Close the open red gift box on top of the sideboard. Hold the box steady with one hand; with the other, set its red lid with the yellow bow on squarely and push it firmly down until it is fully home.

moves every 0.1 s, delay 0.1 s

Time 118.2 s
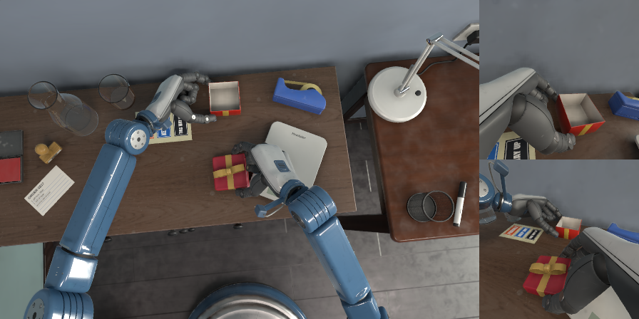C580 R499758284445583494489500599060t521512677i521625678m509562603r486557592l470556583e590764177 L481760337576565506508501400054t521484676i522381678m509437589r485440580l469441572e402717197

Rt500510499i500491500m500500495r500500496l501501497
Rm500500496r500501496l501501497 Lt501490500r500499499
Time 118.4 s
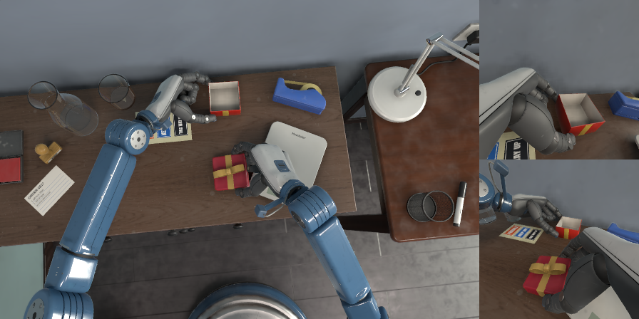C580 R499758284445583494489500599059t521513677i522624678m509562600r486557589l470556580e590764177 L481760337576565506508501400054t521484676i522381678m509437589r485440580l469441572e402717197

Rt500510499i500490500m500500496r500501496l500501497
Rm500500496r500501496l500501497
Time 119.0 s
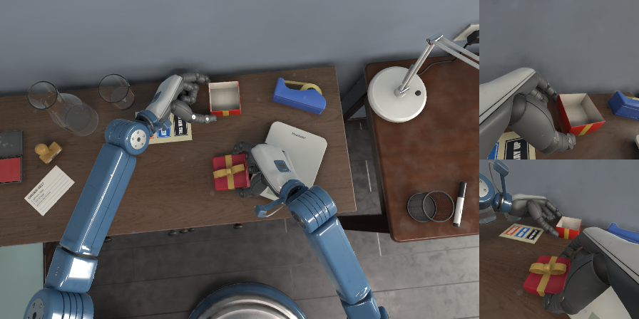C580 R499758284445583494489500599058t521514676i521624678m509562591r486559582l470559574e590763177 L481760337576565506508501400054t522484677i522381678m509437589r486439579l469441572e402717197

R499475506
R498466514
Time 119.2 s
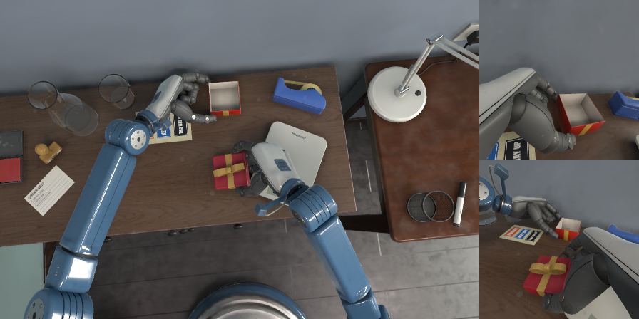C580 R500756285445583494489500599058t521514676i521624678m509563590r486559580l469559573e590763179 L481760337576565506508501400054t522484677i522381678m509437589r486439579l469441572e402717197

R498462524501500501500
R498466537502501503500
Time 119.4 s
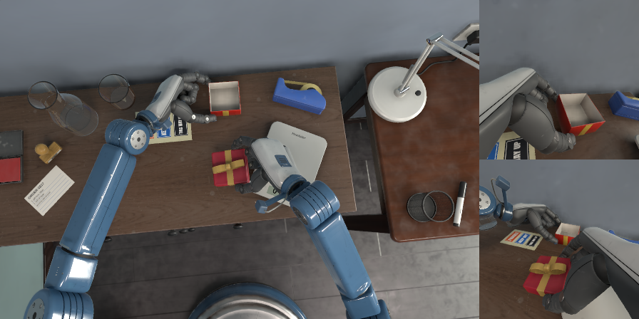C580 R499750287445583494490500599059t521514677i522624678m509564589r486560580l469560572e589761183 L481760337576565506508501400054t522484677i522381678m509437589r486439579l469441572e402716197

R498477547502501504500
R498488553502501504500
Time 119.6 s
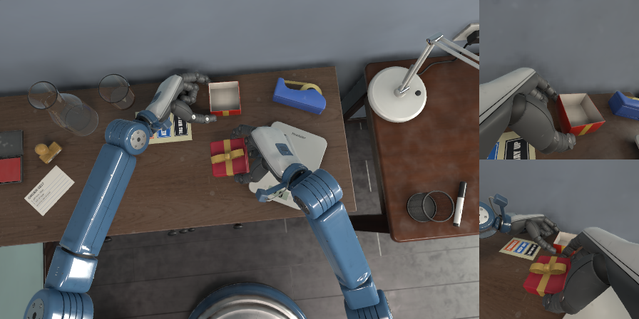C580 R499743294444583495490499599059t521514677i522624678m509564589r486560580l469560572e587758191 L481760337576565506508501400054t522484677i522381678m509437589r486439579l469441572e402716197

R499495556503501504500
R499498555504502505500
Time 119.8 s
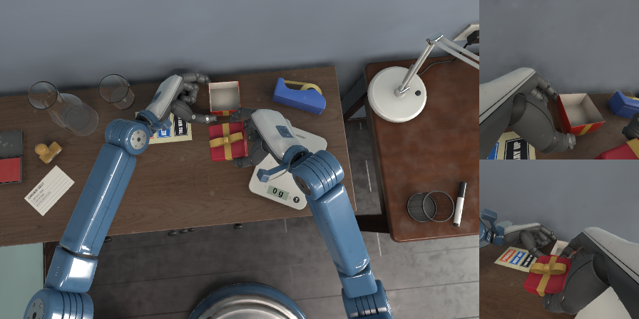C580 R498740305442581495490498599059t521514677i522624678m509564589r486560580l469560572e584754198 L481760337576565506508501400054t522484677i522381678m509437589r486439579l469441572e402716197

R499499551504502505500
R498501544503502504500
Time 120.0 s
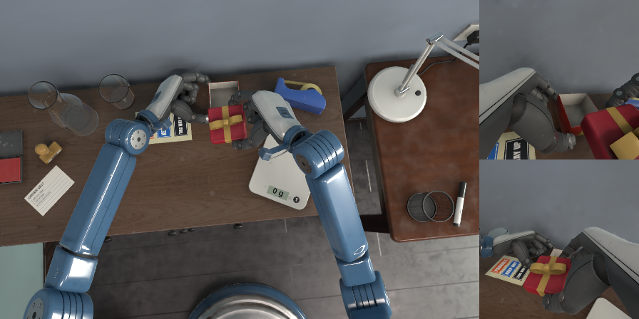C580 R497740317439579497490496599059t521514677i522624678m509564589r486560580l469560572e582750203 L481760337576565506508501400054t522484677i522381678m509437589r486439579l469441572e402717197

R497503538503502504500
R496506529503502503500
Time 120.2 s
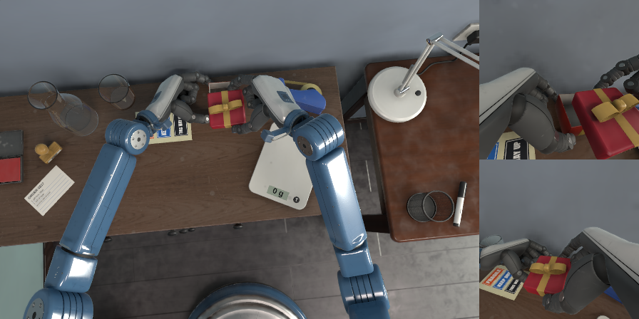C580 R497740326437578498490495599059t521514677i522624678m509564589r486560580l469560572e580747208 L481760337576565506508501400054t522484677i522381678m509437589r486439579l469441572e402717197

R495509521503502502500
R495510512
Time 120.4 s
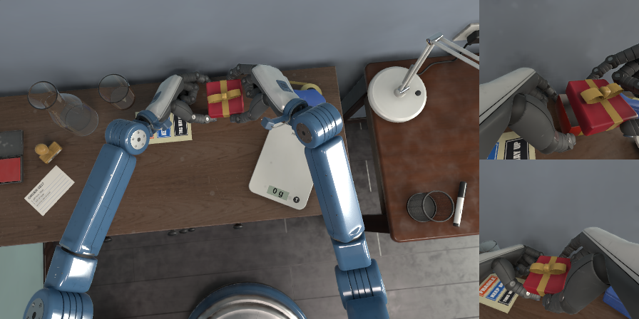C580 R496741333435576499490494599059t521514677i522624678m509564589r486560580l469560572e578745211 L481760337576565506508501400054t522484677i522381678m509437589r486439579l469441572e402717196

R495509505
R497506500
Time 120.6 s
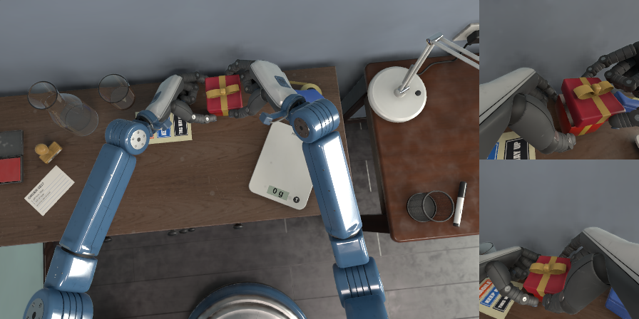C580 R495743336435576500491493599059t521514677i522624678m509564589r486560580l469560572e576744212 L481760337576565506508501400054t522484677i522381678m509437589r486439579l469441572e402717196

R498503498
hold
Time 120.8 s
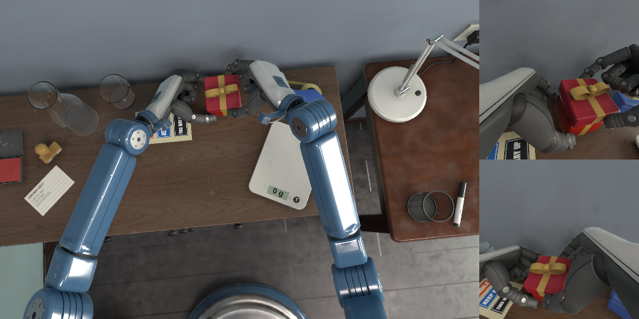C580 R494745337435576500491492599059t521514677i522624678m509564589r486560580l469560572e576745211 L481760337576565506508501400054t522484677i522381678m509437589r486439579l469441572e402717196

hold
hold
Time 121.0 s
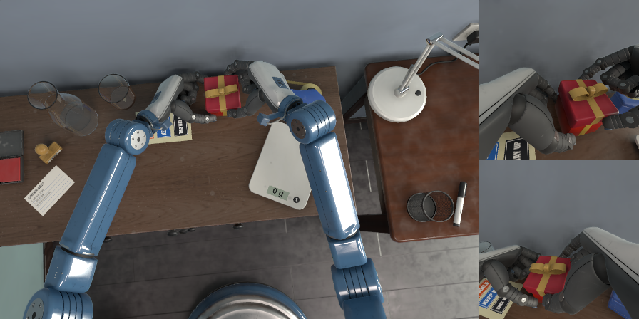C580 R494745336435576501492492599059t521514677i522624678m509564589r486560580l469560572e576745211 L481760337576565506508501400054t522484677i522381678m509437589r486439579l469441572e402717196

R500502498500500501500
R500505498
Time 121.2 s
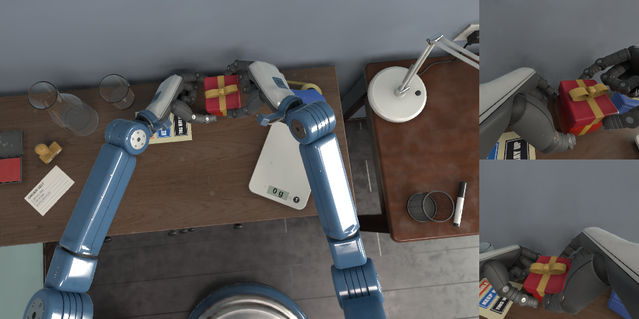C580 R494745336435576501492492599059t521514677i522624678m509564589r486560580l469560572e576745211 L481760337576565506508501400054t522484677i522381678m509437589r486439579l469441572e402717196

R500508498
R500506499e505498501
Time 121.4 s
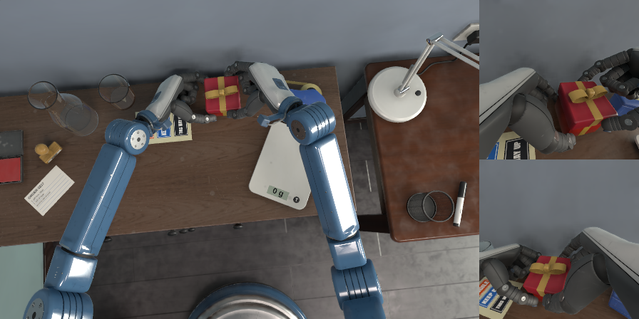C580 R494746336434575501492492599059t521514677i522624678m509564589r486560580l469560572e576746210 L481760337576565506508501400054t522484677i522381678m509437589r486439579l469441572e402717197

R501505500e506497503
R503503502
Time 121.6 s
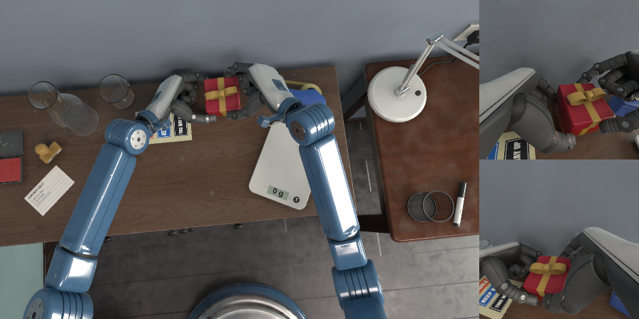C580 R494748336434575501492492599059t521514677i522624678m509564589r486560580l469560572e576746210 L481760337576565506508501400054t522484677i522381678m509437589r486439579l469441572e402716197

R505502503
R506500504
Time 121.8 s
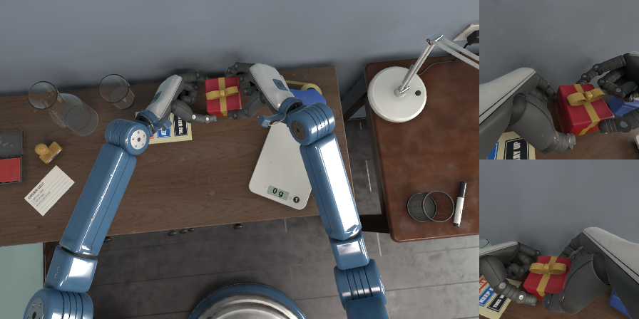C580 R494749337434575501492492599059t521514677i522624678m509564589r486560580l469560572e578745210 L481760337576565506508501400054t522484677i522381678m509437589r486439579l469441572e402717197

R504500503498500501500
R502501502496500502500
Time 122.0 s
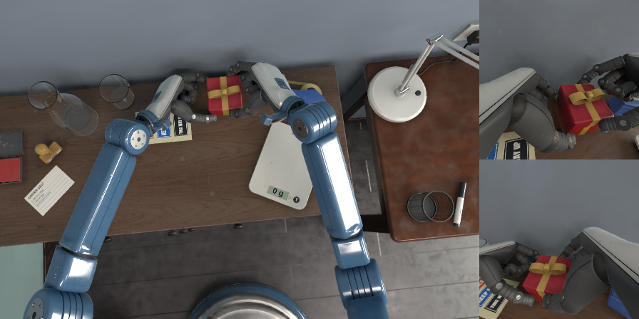C580 R496749338434575500492492599059t522514677i522624678m509564589r486560580l469560572e578745210 L482760337576565506508501400054t523484677i522381678m509437589r486439579l469441572e402717197

R500503501495500502500
R499503500496501502500
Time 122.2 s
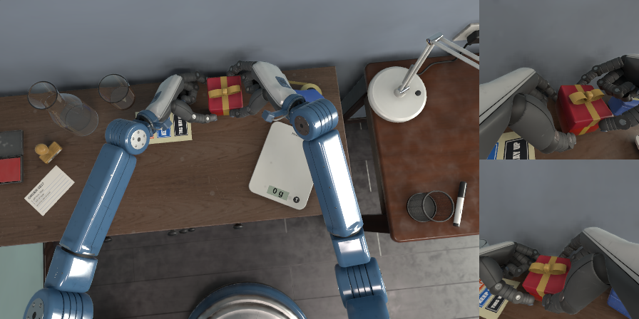C580 R496750338433574498492496600059t522514677i522624678m509564589r486560580l469560572e578744211 L482760337576565506508501400054t523484677i522381678m509437589r486439579l469441572e402716197

hold
hold
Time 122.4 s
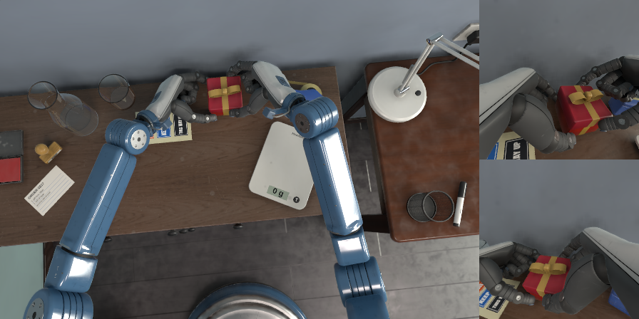C580 R495751338432573496492498600059t522514677i522624678m509564589r486560580l469560572e577744212 L481760337576565506508501400054t523484677i522381678m509437589r486439579l469441572e402717197

R499498498500500500500
hold
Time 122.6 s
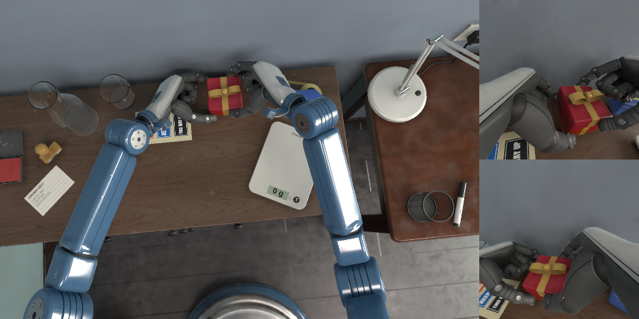C580 R495751338432573496492498600059t522514677i522624678m509564589r486560580l469560572e577744212 L481760337576565506508501400054t522484677i522381678m509437589r486439579l469441572e402717197

hold
R500499499
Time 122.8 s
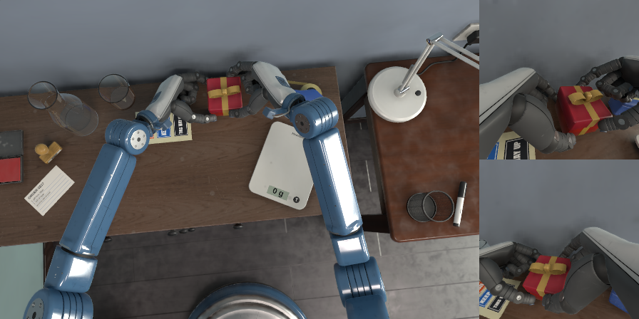C580 R495751338431573496492499600059t522514677i522624678m509564589r486560580l469560572e577744212 L481760337576565506508501400054t522484677i522381678m509437589r486439579l469441572e402717196

Rt500508500i500493500
Rt500503500i500498500
Rt500499500i500501500
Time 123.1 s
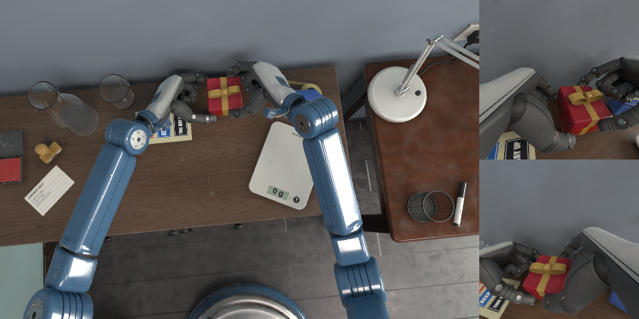C580 R495751338431573496492499600059t522514677i522624678m509564589r486560580l469560572e577744212 L481760337576565506508501400054t522484677i522381678m509437589r486439579l469441572e402717196

hold
Rt500499500i500501500
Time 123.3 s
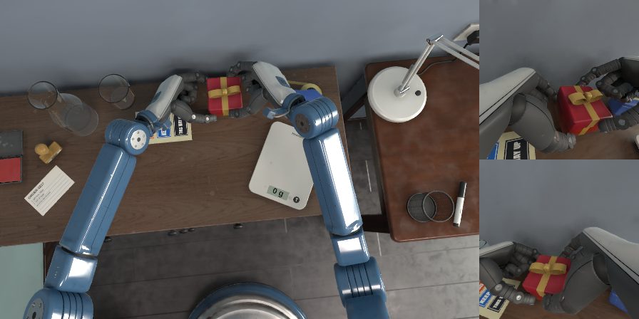C580 R495751338431573496492499600061t522512677i522625678m509564589r486560580l469560572e577744212 L481760337576565506508501400054t522484677i522381678m509437589r486439579l469441572e402717196

hold
Rt500497500i500503500 Lt499490499r500499500
Rt500493500i500504500m500499505r500499502l501498503
Rm500499508r500499505l500498505
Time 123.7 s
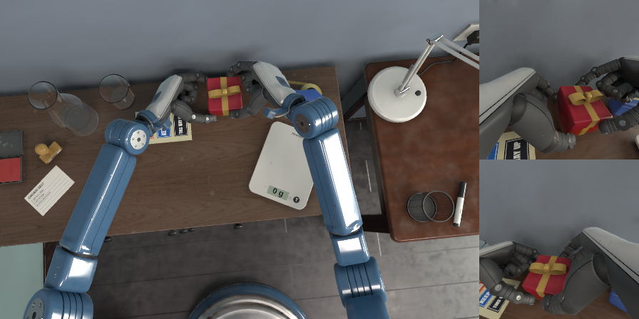C580 R495751338432573496492499600065t522510677i522628678m509564590r486560580l469560572e577744212 L481760337576565506508501400054t522484677i522381678m509437589r486439579l469441572e402717196

Rt500497500i499500500m500500508r500499505l501497508
R499497499i500498500m500500508r500498509
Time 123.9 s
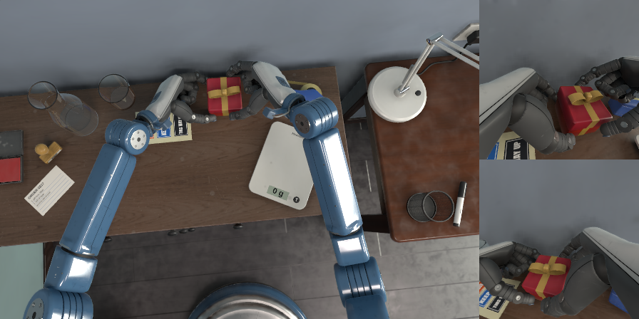C580 R495751338432573496492499600070t522505677i522630678m509563596r486559584l469558576e577744212 L481760337576565506508501400054t521484677i522381678m509437589r486439579l469441572e402717196

R500493499i500498500m500499507l500501504
R500488499m499499506r500499506l500500502
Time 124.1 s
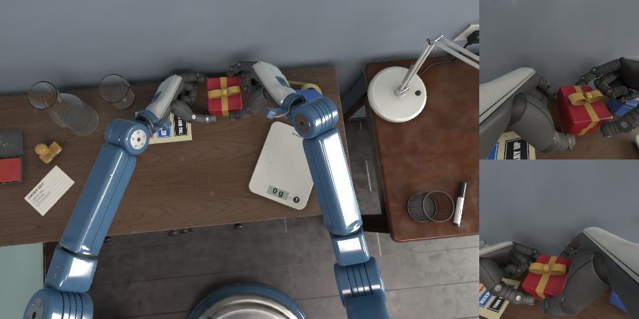C580 R495751338431573496492499600069t522505677i521628678m509563601r486557589l469556581e577744212 L481760337576565506508501400054t521484677i522381678m509437589r486439579l469441572e402717196

R500483499l501499503
R499480498t500502500i500498500r500500502l501498503
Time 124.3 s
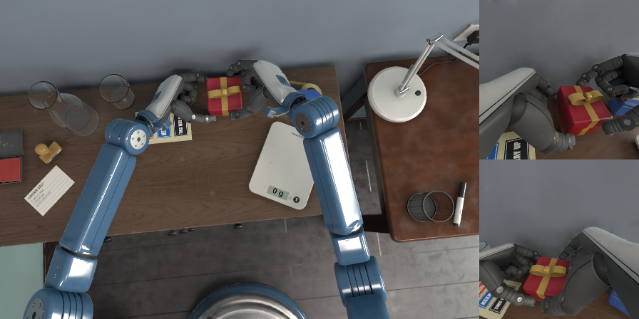C580 R495748338431573496492498600068t522505677i521628678m509562605r486557592l469557582e577744212 L481760337576565506508501400054t521484677i522381678m509437589r486439579l469441572e402717197

R496481498t500505500i500494500
R492485498499499500500t500509500i500491500
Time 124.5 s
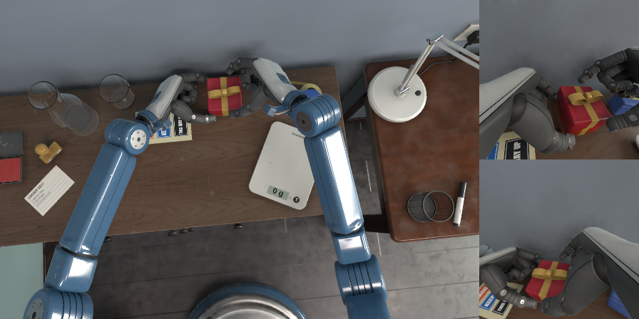C580 R495745338431573496492499600067t522506677i521626678m508562605r486557593l470555584e577743213 L481760337576565506508501400054t521484677i522381678m509437589r486439579l469441572e402717197

R489492498t500510500i500490500
R490497499t500511500i500490500
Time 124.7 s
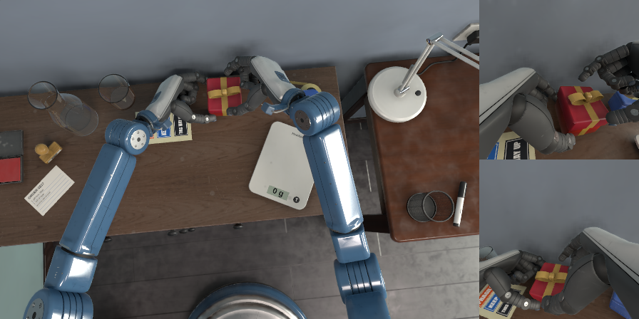C580 R493742338431573495492499600058t522512677i521620678m508562605r486557594l470555584e577742214 L481760337576565506508501400054t521484677i522381678m509437589r486439579l469441572e402717197

R492500498500500501500t500511500i500490500
R495500499500500501500t500510500i500489500
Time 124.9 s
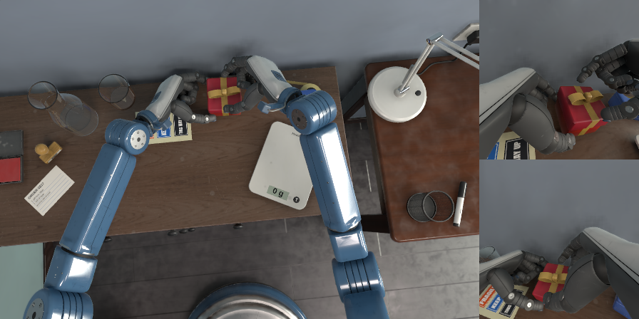C580 R492742338431573494492500600048t522519677i521613678m508562605r486557594l470555584e575741215 L481760337576565506508501400054t521484677i522381678m509437589r486439579l469441572e402717197

Rt500509500i500489500
R499500499t500509500i500489500
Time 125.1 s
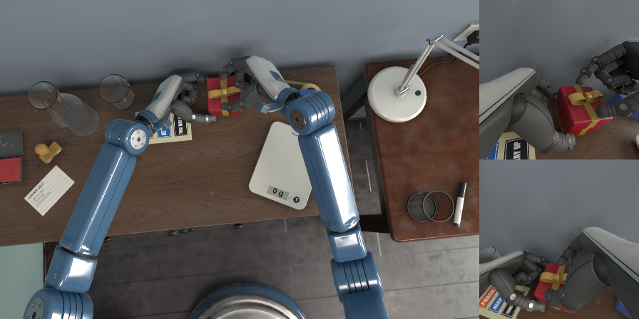C580 R491742338431572494492500600038t522525677i522606678m508562605r486557594l470555584e575741215 L481760337576565506508501400054t521484677i522381678m509437589r486439579l469441572e402717197

Rt500509500i500495500
R500500498t500503500i500496500
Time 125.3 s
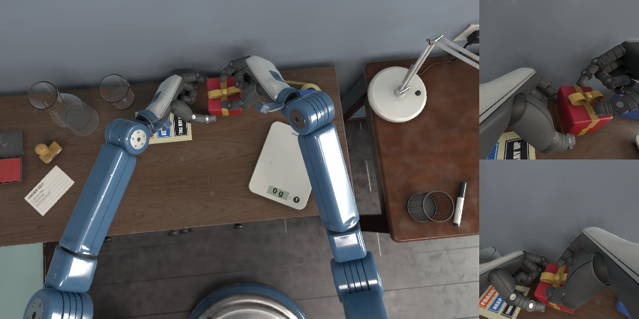C580 R491743338431572494492500600029t522531677i522600678m508562605r486557594l470555584e574741215 L481760337576565506508501400054t521484677i522381678m509437589r486439579l469441572e402717197

Rt499499500i499500500
R500500499t500502499i500495499m500500499r500500499l501500499
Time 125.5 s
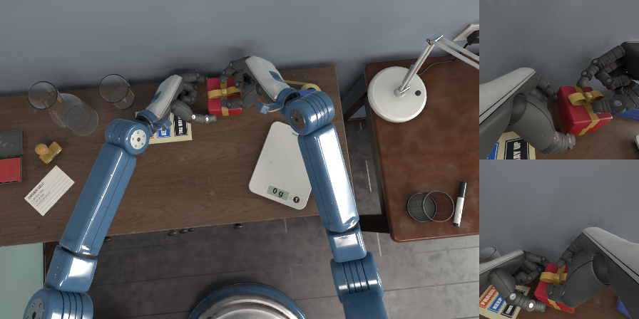C580 R491743338431572494492500600026t522533677i522599678m508562605r486557594l470555584e574741215 L481760337576565506508501400054t521484677i522381678m509437589r486439579l469441572e402717197

R500500499t500501500i500499500m500500501r500500501l501500500
R500501499t500501500i500499500m500500501r500500501
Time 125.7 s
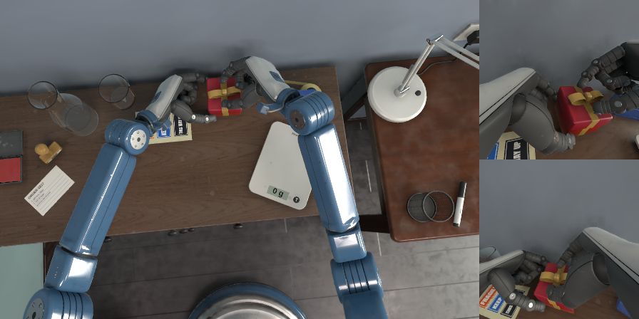C580 R491743338431572494492500600025t522534676i522598678m508562604r486557593l470555584e575741215 L481760337576565506508501400054t521484677i522381678m509437589r486439579l469441572e402717196

R500503499t500504499i500496499m500500499r500501499l500501499
R500507499t500501500i499499500m500501500r500501500l500500501
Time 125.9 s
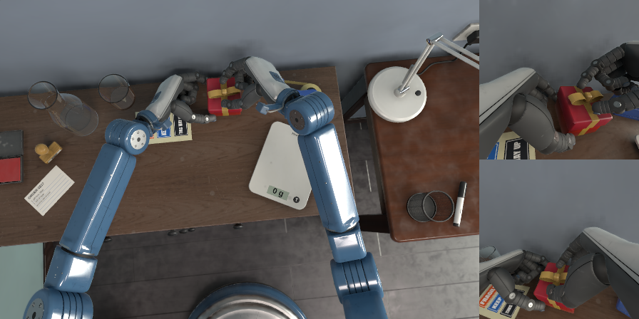C580 R491744338431572494492500600025t522534676i522598678m509562605r486557594l470555584e575742215 L481760337576565506508501400054t521484677i522381678m509437589r486439579l469441572e402717196

R500513499t500501500i500499500l500500501 Lt501490499
R500517499t500504500i500496500m500500498r500500498l500500499
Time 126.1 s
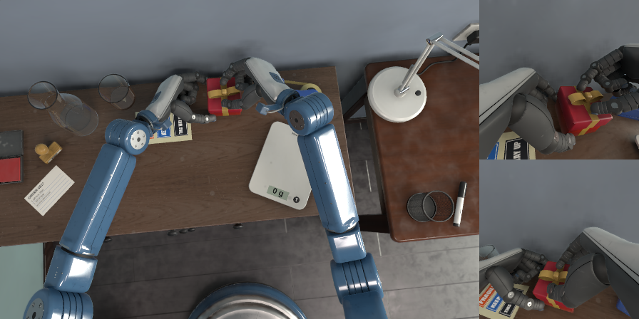C580 R491746338431572494491500600022t522536676i522597678m509562604r486558594l470555584e575742214 L481760337576565506508501400054t521484677i522381678m509437589r486439579l469441572e402717196

R500518499t500508498i501491498m500500495r500500496l501501496
R499518498t500509498r500500496e504500499
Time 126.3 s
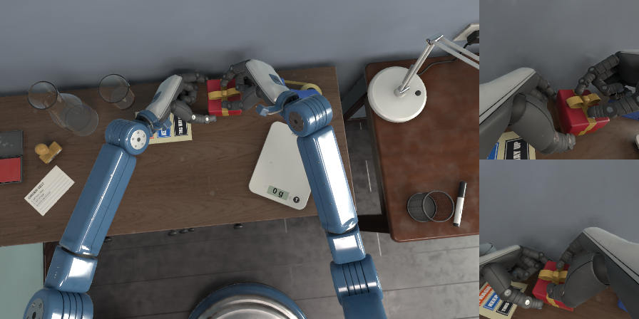C580 R491749338431572494491500600019t523538676i522595678m509562603r486557592l470556584e575743213 L481760337576565506508501400054t521484676i522381678m509437589r486439579l469441572e402717197

R499517498t499504499i500497499m500500495r500500496l501501496e505500500
R500519498t497500501i499502501m500500496r500500496l501501497
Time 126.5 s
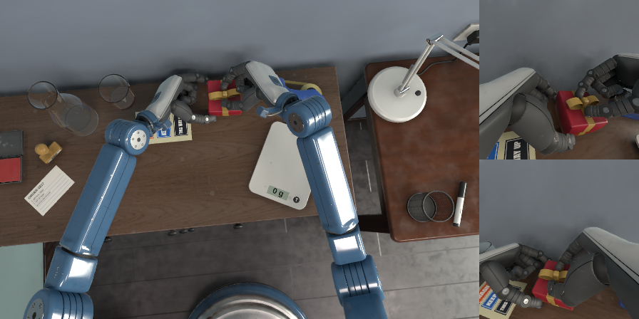C580 R491750338430572495491499600012t525542675i523589676m509562600r486557590l470556581e575743213 L481760337576565506508501400054t521484676i521381678m509437589r486439579l469441572e402717197

R499520498t496497501i498504501m500500496r500500496l500501497
R499521498t495496501i498506501r500501497l500501498
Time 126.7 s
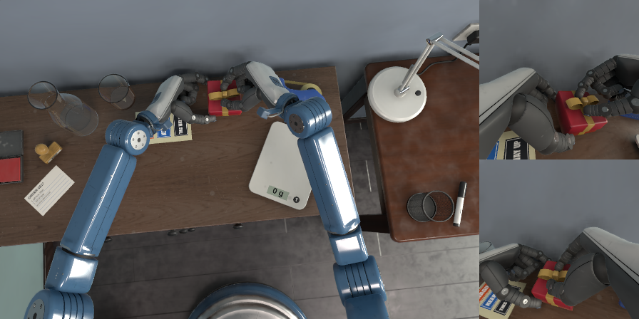C580 R491751338430571495491498600011t527543675i524589676m509562597r486557587l470557578e577743213 L481760337575565506508501400054t521483676i521380678m509437589r486439579l469441572e402717197

Rt495495501i498506502m500500501r499501499
Ri497507502m500500503r499501501l500499502
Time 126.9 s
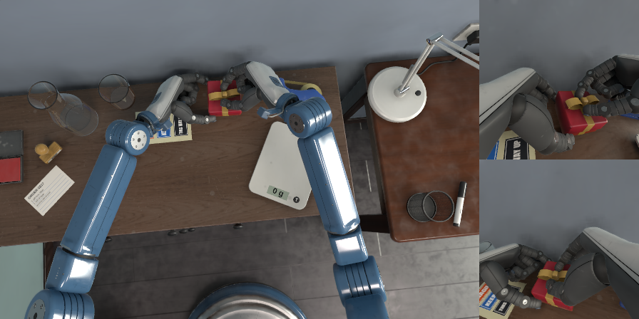C580 R491751338430571495491498600011t528542675i524588675m509562595r486558585l470558577e576743213 L481761337576565506508500400054t520483676i521380678m509437589r486439579l469441572e402717197

Ri497508502m500500504r500500503 Lt503491500
Rt493495501m500500503r500500503l501499503
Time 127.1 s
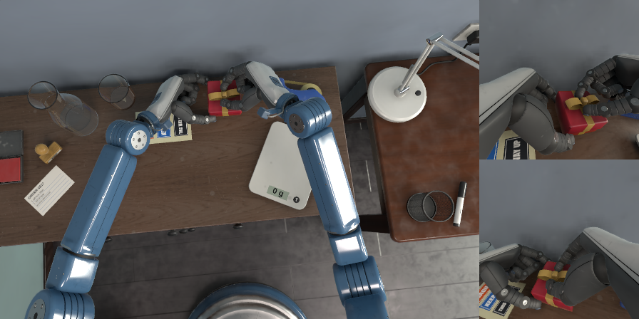C580 R491751338429571495491498600011t528542675i524587675m509562598r486558586l469557578e576743213 L482761337575565506508500400054t520483676i521380678m509437589r486439579l469441572e403717197

Ri497509502m500500503r500500503l501499503
Rm500500503 Lt502495500i501506500
R499517496r500499502 Lt500500499i500500501
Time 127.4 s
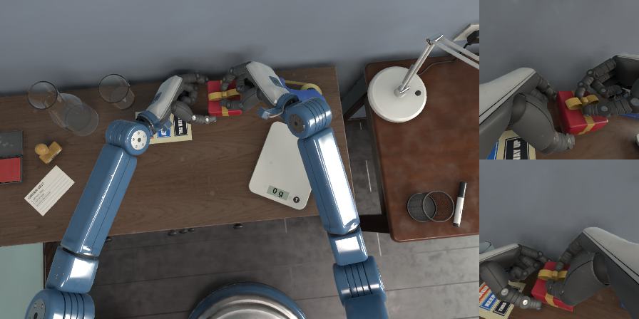C580 R491751338429571495491498600011t528542675i524588675m509562601r486558590l470556581e576743213 L481761337575565506508500400054t520483676i521380678m509437589r486439579l469441572e403717197

R499515496t494494501m500500502l500500501 Lt500501500i500499500
R499513497r500500501
R499510497r500500501 Lt501500500i501500499
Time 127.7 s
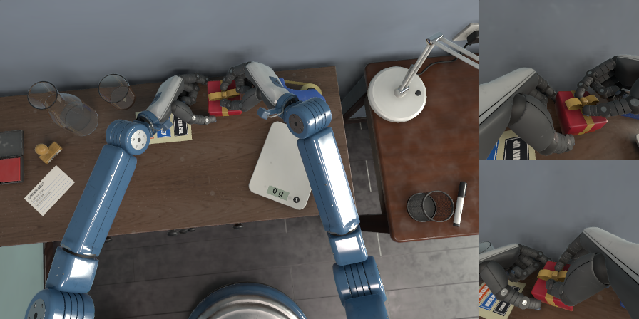C580 R491751338430571495491498600011t528542675i524588675m509562602r486557591l470556582e576743212 L482760337576565506508500400056t519485676i520378679m509437589r486439579l469441572e402717197

R499507497l501500501 Lt501500500i501500500
R500503497 L498496499t502504500i501496500m500500501r500500501l500500501
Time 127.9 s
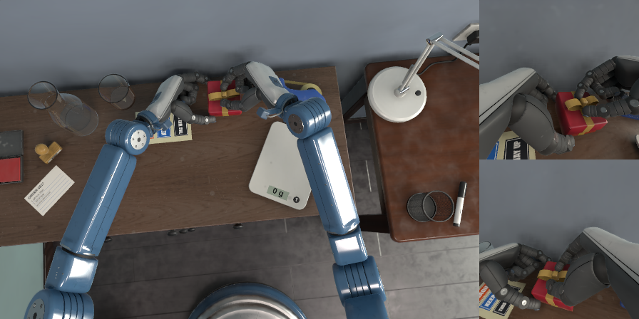C580 R491751338430571495492498600011t527542675i524588675m509562603r486557591l469556582e576743213 L481760337576565506508500400058t519486676i520377678m509437589r486439579l469441572e402717197

R500497497m500500501 L495494498t502511500i501491500m500501507r500501502l500501502
R501486498i498508502 L490489497t503515500i501487500m500501508r500503508l501503507
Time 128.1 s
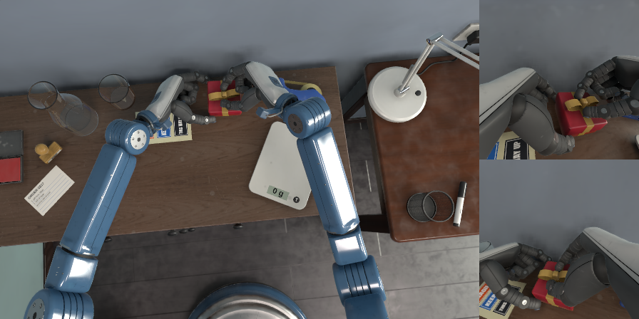C580 R491751338430571495492499600013t526541675i523589676m509562603r486557592l470556583e576743213 L481760337576565506508501400060t519488676i520375678m509436590r486439580l469441572e402717197

R502473498 L485483497i501492500m500500509r500502505l502504507
R507461499t499496501i500504501 L483473497t500504500i500499500m500500508r500504506l501502507
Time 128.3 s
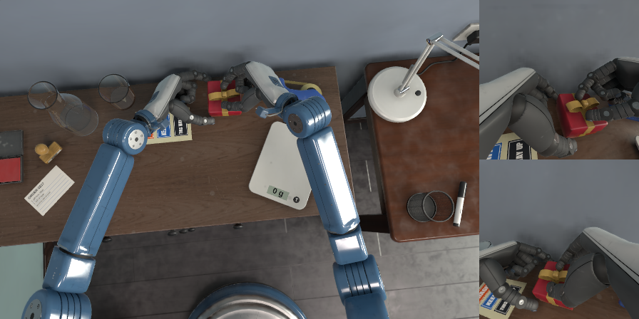C580 R491750338431572494492500600020t523537676i522595677m509562604r486557592l470556583e577743213 L480758337576565507508501400073t521497676i521367678m509438596r486441583l469442575e400716196

R515459499t499486501i499514501m500500501r500500501l500500501 L484463496t500499500i500503500m500501507r500503505l501500505
R522464500t499475501i499526501r500500502 L488460497l500499504
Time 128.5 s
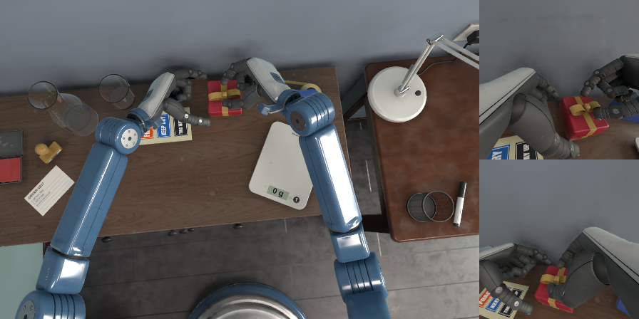C580 R492743338431572495492500600023t522536676i522597678m509562604r486557592l470556583e577741215 L476754337576565507508501400079t521502676i521365678m509437601r486442587l470445580e397715196

R525469501t500474500i500526500m500500502l500500501 L490463498r500500503l501500503
R524474501 L494473499r500499502e496486505
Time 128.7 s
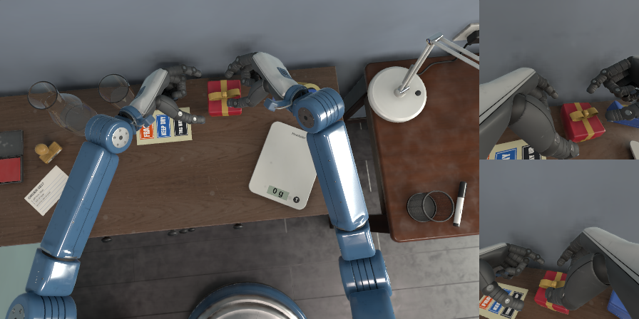C580 R496736338431572495492499600043t521522677i521612679m509562604r486557593l470556584e580739217 L473745336576565507508501400077t521500676i521367678m509438605r486444590l470444583e394712195

R520479501 L495481499r500499502
R514485500 L497488499r500499502
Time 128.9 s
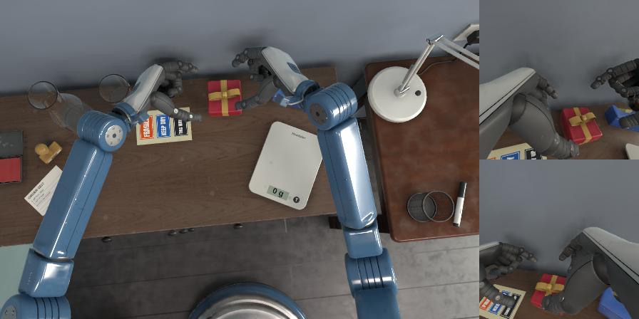C580 R501730338431572495492499600065t521508677i521626679m509562606r486557593l470556584e583737218 L472740336575565507508501400076t521500676i521367678m509439605r486444592l470444584e392709196

R509488500
R505493499
